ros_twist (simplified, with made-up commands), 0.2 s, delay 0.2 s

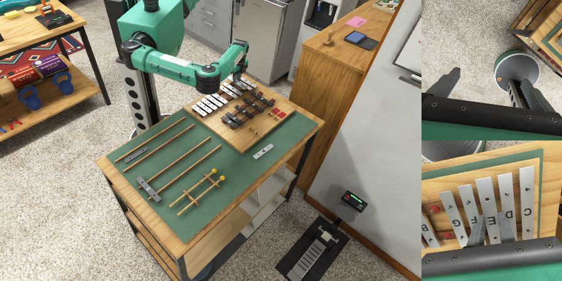R 501 33 79, -1 1 -100, 45 89 0, 23. L 402 398 311, 0 0 -100, 0 -100 0, 110. Base. Camera 788 -1220 1054, -22 62 -76, 94 33 0

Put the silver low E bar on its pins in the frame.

right_twist: {linear: {x: 0.003, y: -0.007, z: 0.000}, angular: {x: 0.00, y: 0.00, z: 0.00}}
right_gripper: {position: 0.015}
left_twist: {linear: {x: 0.000, y: 0.000, z: 0.000}, angular: {x: 0.00, y: 0.00, z: 0.00}}
left_gripper: {position: 0.110}
cmd_vel: {linear: {x: 0.000, y: 0.000}, angular: {z: 0.00}}
